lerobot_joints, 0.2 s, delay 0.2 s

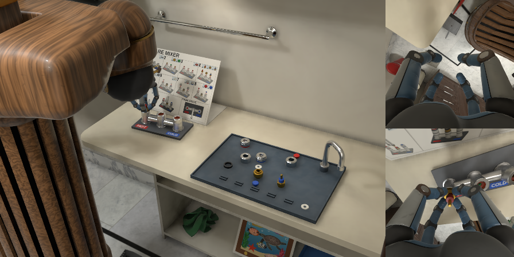R joints -54 72 91 45 -77 -76 163, 762 170 95, 0 0 -100, -91 -41 0, 23, tips 0 -21 178, 21 0 179, 0 22 179, -21 0 179. L joints 76 77 -96 142 77 -97 140, 437 300 275, 0 0 -100, -26 -96 0, 60, tips 0 40 179, 39 0 179, 0 -40 179, -40 0 179. Torso joints 409. Base. Camera -692 -786 1067, 75 37 -54, 40 -91 -6
{"right_j1.pos": -53.8, "right_j2.pos": 71.6, "right_j3.pos": 90.5, "right_j4.pos": 45.0, "right_j5.pos": -76.9, "right_j6.pos": -76.2, "right_j7.pos": 162.8, "right_grip.pos": 12, "right_thumb_x.pos": 0.0, "right_thumb_y.pos": -20.8, "right_thumb_z.pos": 178.1, "right_index_x.pos": 21.3, "right_index_y.pos": -0.3, "right_index_z.pos": 178.6, "right_middle_x.pos": 0.2, "right_middle_y.pos": 22.0, "right_middle_z.pos": 178.6, "right_ring_x.pos": -21.1, "right_ring_y.pos": -0.3, "right_ring_z.pos": 178.6, "left_j1.pos": 76.1, "left_j2.pos": 76.8, "left_j3.pos": -95.8, "left_j4.pos": 141.9, "left_j5.pos": 76.8, "left_j6.pos": -96.9, "left_j7.pos": 140.4, "left_grip.pos": 31, "left_thumb_x.pos": 0.0, "left_thumb_y.pos": 39.8, "left_thumb_z.pos": 178.8, "left_index_x.pos": 39.4, "left_index_y.pos": 0.0, "left_index_z.pos": 178.7, "left_middle_x.pos": 0.0, "left_middle_y.pos": -39.8, "left_middle_z.pos": 178.8, "left_ring_x.pos": -39.6, "left_ring_y.pos": 0.0, "left_ring_z.pos": 178.6, "t1.pos": 409.2, "forward.pos": 0.0, "left.pos": 0.0, "turn_left.pos": 0.0}

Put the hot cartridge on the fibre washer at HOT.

{"right_j1.pos": -53.6, "right_j2.pos": 71.4, "right_j3.pos": 90.4, "right_j4.pos": 44.7, "right_j5.pos": -77.1, "right_j6.pos": -76.3, "right_j7.pos": 162.8, "right_grip.pos": 15, "right_thumb_x.pos": 0.0, "right_thumb_y.pos": -22.7, "right_thumb_z.pos": 178.4, "right_index_x.pos": 23.7, "right_index_y.pos": -0.4, "right_index_z.pos": 178.4, "right_middle_x.pos": 0.3, "right_middle_y.pos": 25.2, "right_middle_z.pos": 178.2, "right_ring_x.pos": -22.8, "right_ring_y.pos": -0.6, "right_ring_z.pos": 178.9, "left_j1.pos": 76.1, "left_j2.pos": 76.8, "left_j3.pos": -95.8, "left_j4.pos": 141.9, "left_j5.pos": 76.8, "left_j6.pos": -96.9, "left_j7.pos": 140.3, "left_grip.pos": 31, "left_thumb_x.pos": 0.0, "left_thumb_y.pos": 39.8, "left_thumb_z.pos": 178.8, "left_index_x.pos": 39.7, "left_index_y.pos": 0.0, "left_index_z.pos": 178.8, "left_middle_x.pos": 0.0, "left_middle_y.pos": -39.9, "left_middle_z.pos": 178.5, "left_ring_x.pos": -39.9, "left_ring_y.pos": 0.0, "left_ring_z.pos": 178.8, "t1.pos": 409.2, "forward.pos": 0.0, "left.pos": 0.2, "turn_left.pos": 0.0}
